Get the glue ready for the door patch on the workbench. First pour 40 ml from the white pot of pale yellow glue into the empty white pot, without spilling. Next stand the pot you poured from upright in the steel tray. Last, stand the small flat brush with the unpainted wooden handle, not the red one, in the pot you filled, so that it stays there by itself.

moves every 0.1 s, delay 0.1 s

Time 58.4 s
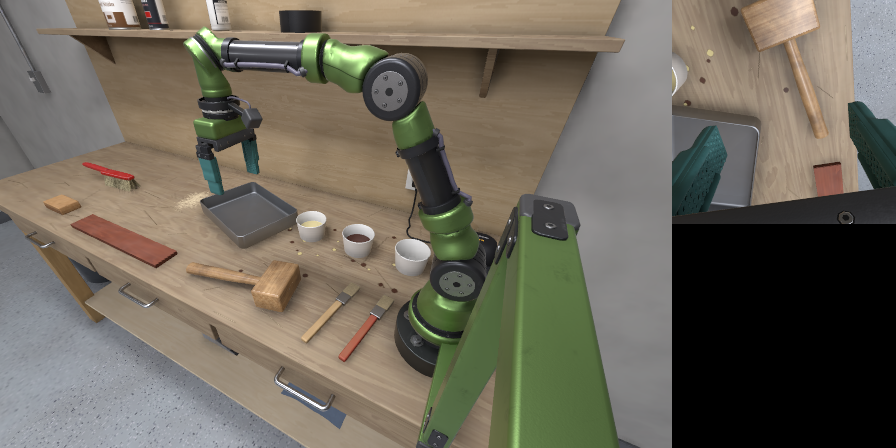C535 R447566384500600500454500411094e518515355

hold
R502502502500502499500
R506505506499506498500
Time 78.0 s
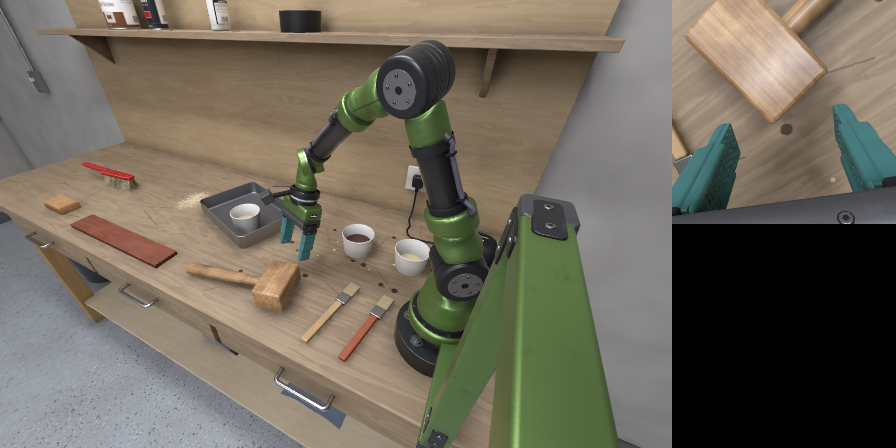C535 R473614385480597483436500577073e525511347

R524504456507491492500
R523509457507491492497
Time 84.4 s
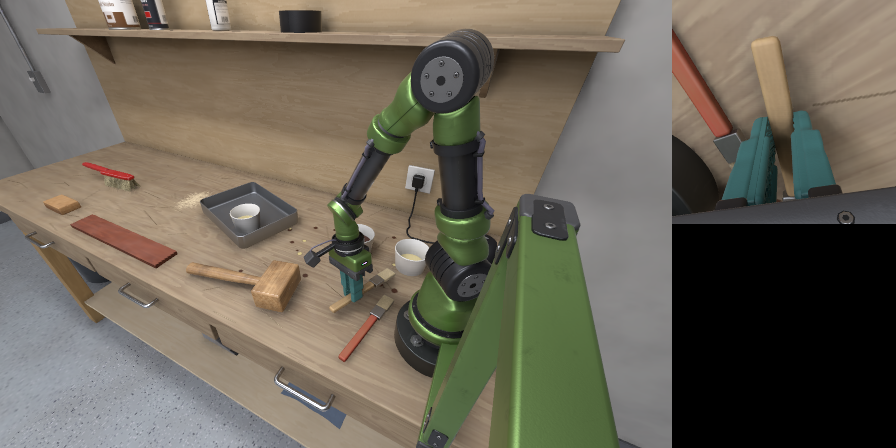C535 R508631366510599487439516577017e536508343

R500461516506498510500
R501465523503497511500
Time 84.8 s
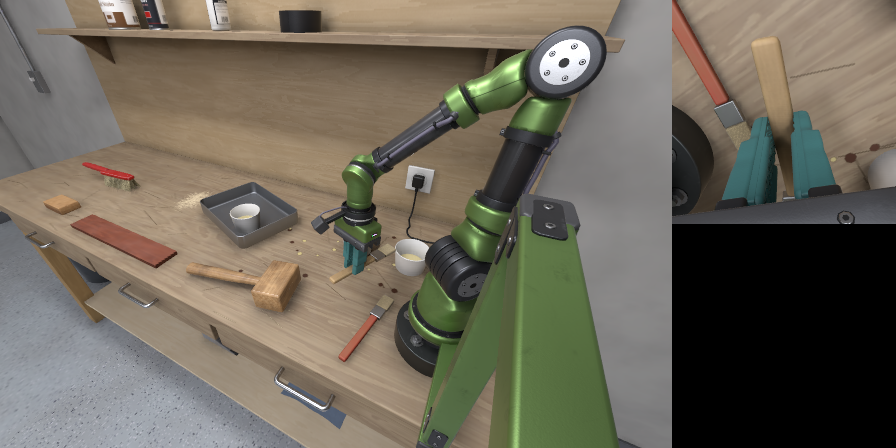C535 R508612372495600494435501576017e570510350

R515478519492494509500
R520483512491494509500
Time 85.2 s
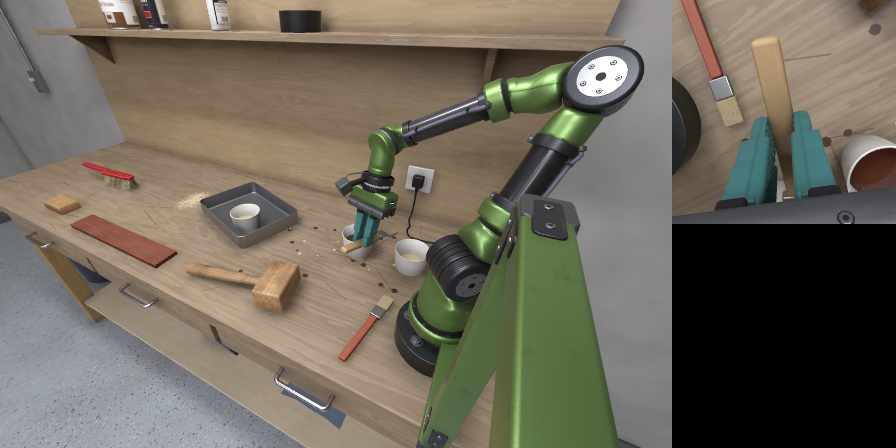C535 R515602380482597482428500570017e585515352

R529492501490493508500e532521500
R530492500490493508500e527520498
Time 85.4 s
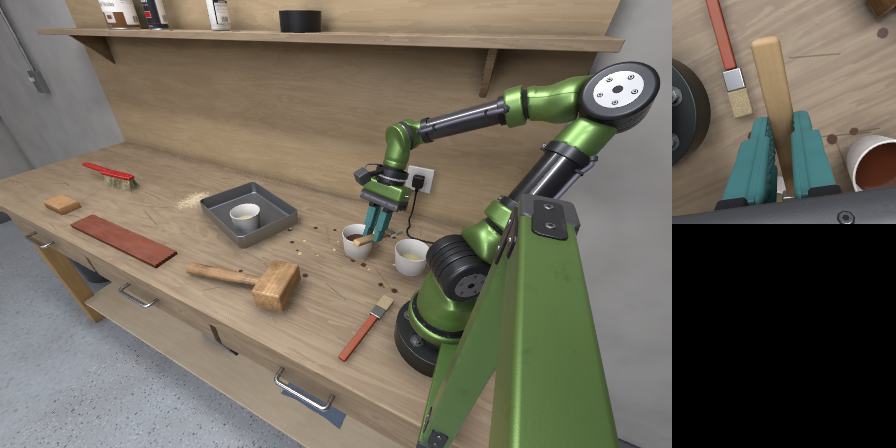C535 R519600381477594475425499567017e594520353

R530492500490493507500e523519499
R528496502490493507500e519518504
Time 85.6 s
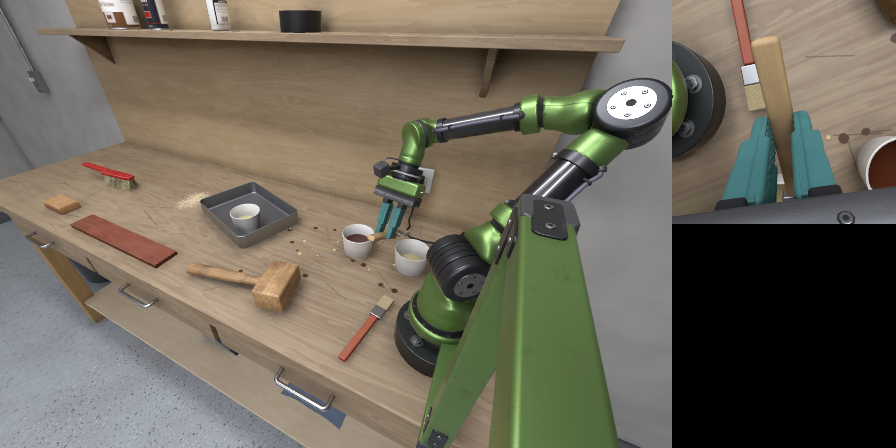C535 R527597381471589465421499562017e600525352

R526500504489494507500e515516509
R520503504490495505500e510513511
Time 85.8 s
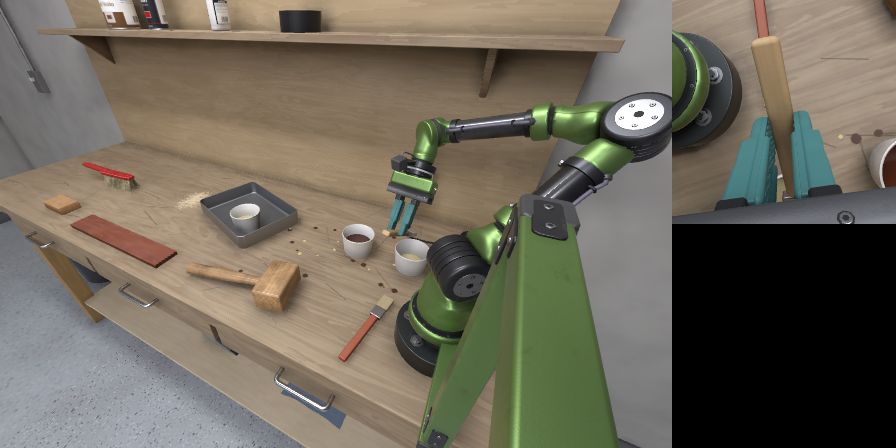C535 R534596382468584456418499558017e605530353

R513505504493497504500
R506504503497498502500
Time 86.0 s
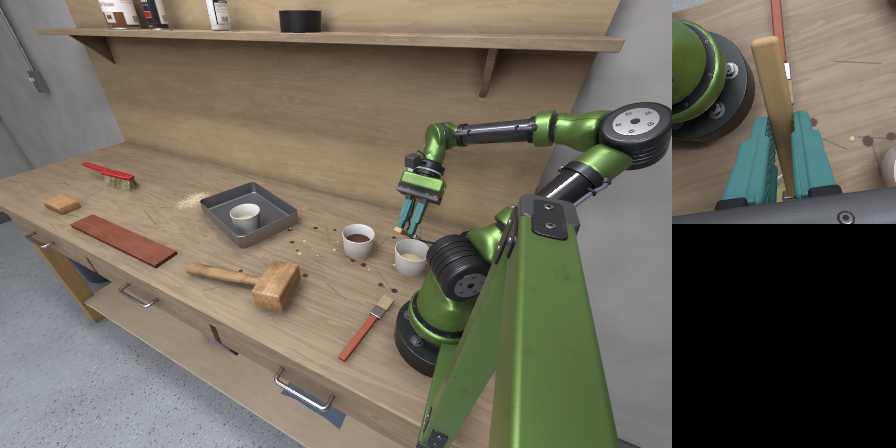C535 R538597383466579449416500555017e607533355

hold
hold
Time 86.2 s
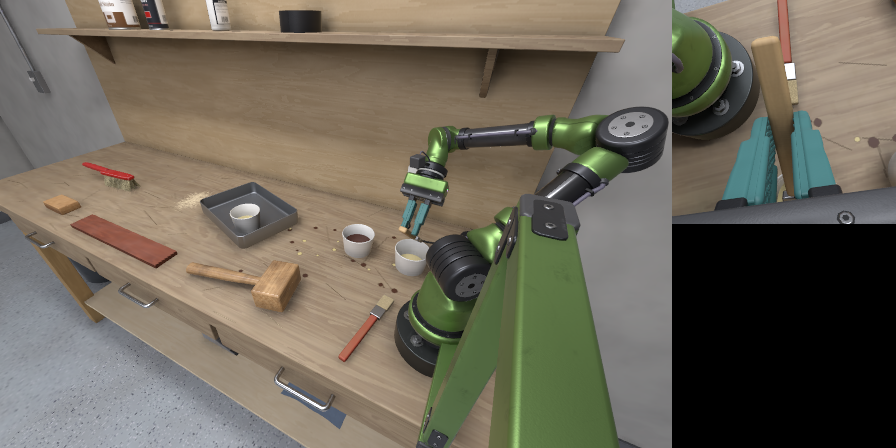C535 R540598383465576446416500553017e608534357

R500507500
R501515500
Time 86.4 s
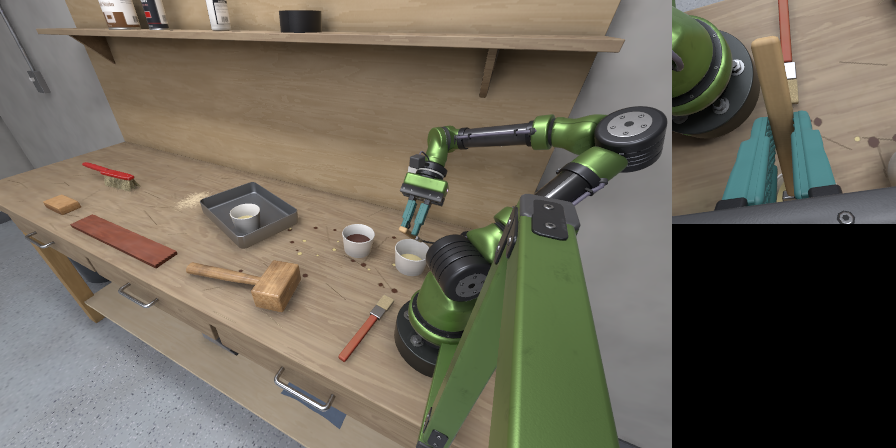C535 R540598383466577446415500553017e608534357

R501523501
R500529501
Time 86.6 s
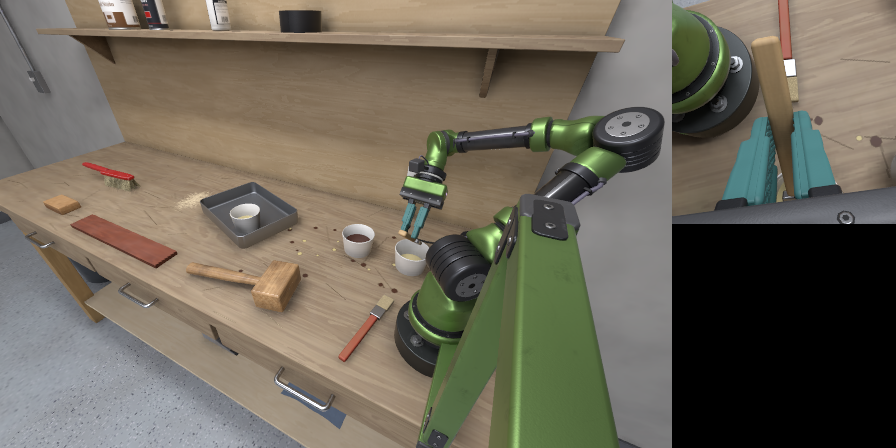C535 R540601383466577446415500553017e608535358

R500526501500500500500e504510513
R500519501e504509509
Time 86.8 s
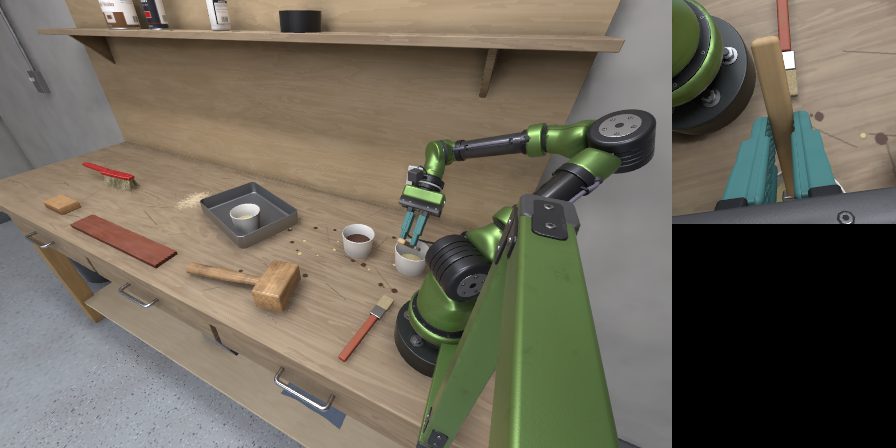C535 R540606384466577446415500553017e609536361

R500514500e502506506
R500510500
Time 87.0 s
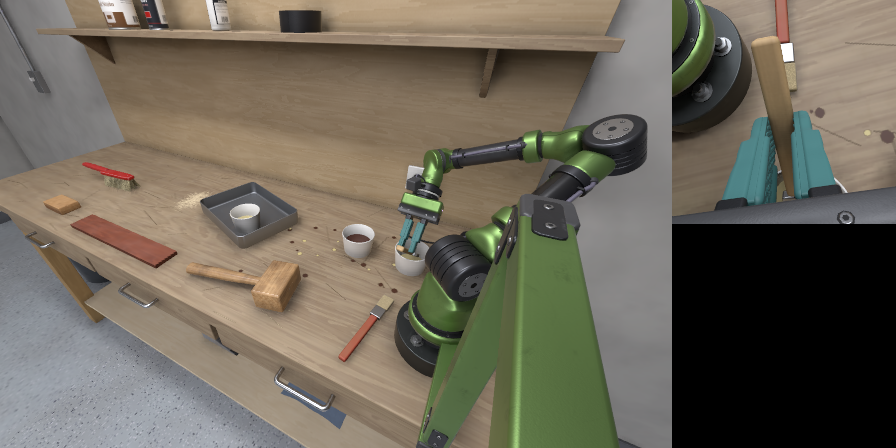C535 R540612384466576445415500553017e610539363

R500505500
hold
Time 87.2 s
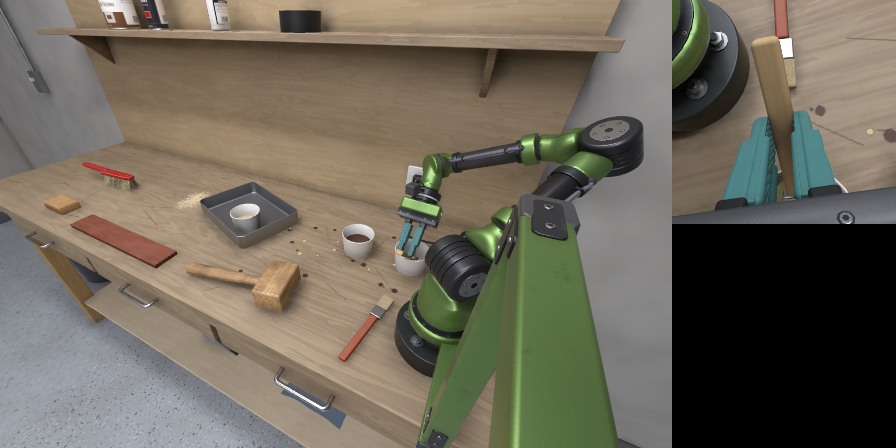C535 R540615384466576446415500553017e610540364

hold
R501500500500500500525
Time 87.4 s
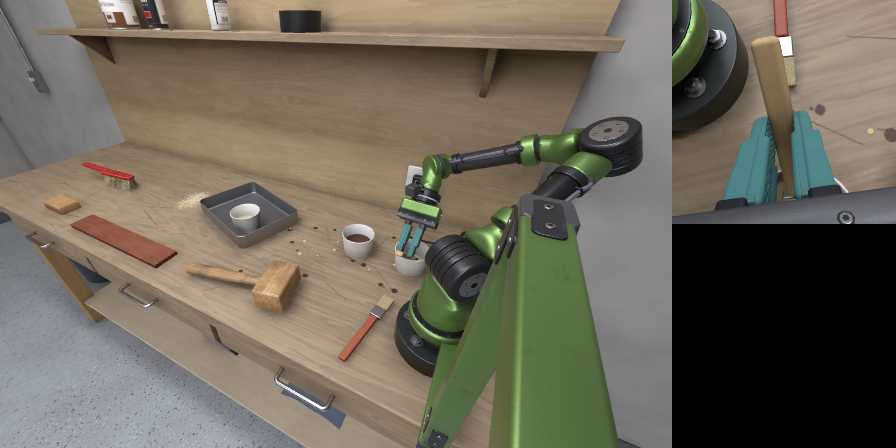C535 R540615384466577446415500553017e610540364

hold
hold
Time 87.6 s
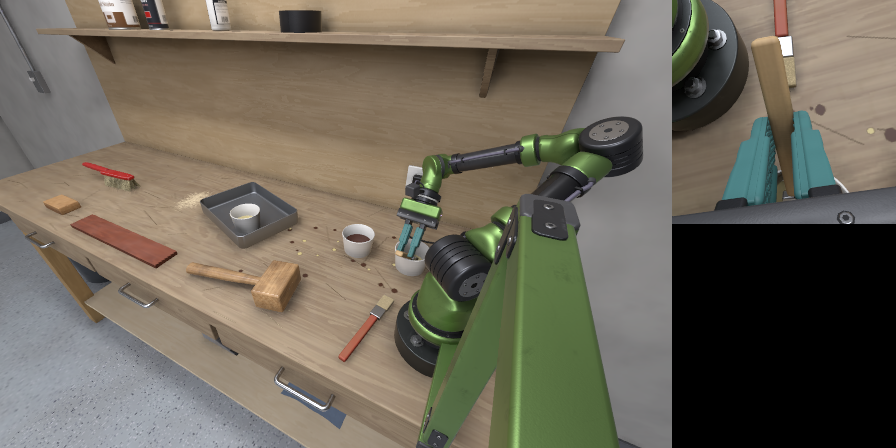C535 R540615384466577446415500553017e610540364

hold
hold
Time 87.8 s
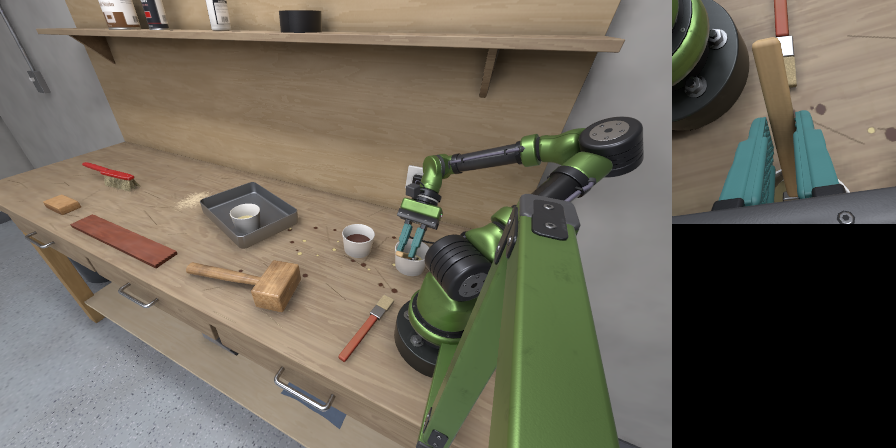C535 R540615384466577446415500553027e610540364

hold
R500499501
